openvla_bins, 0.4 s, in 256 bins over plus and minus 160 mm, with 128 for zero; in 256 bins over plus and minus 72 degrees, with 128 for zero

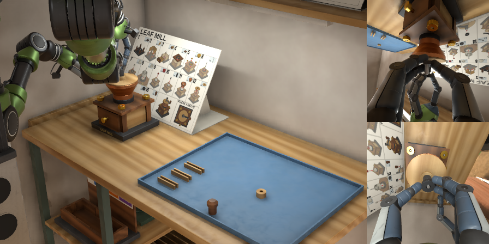R -211 -195 1889, 1 92 40, -52 34 -78, 21, tips 0 -20 144, 12 16 146, -12 18 145. L -290 -157 1901, 83 49 26, -2 -44 90, 4, tips 0 13 145, 12 -7 146, -12 -9 145. Base. Camera 880, -3 -90 -44

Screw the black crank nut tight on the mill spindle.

128 132 129 128 161 144 4 128 132 127 128 124 127 128 125 127 128 128 128 128 128 128 0 128 128 128 128 128 128 128 128 128 128 128 128
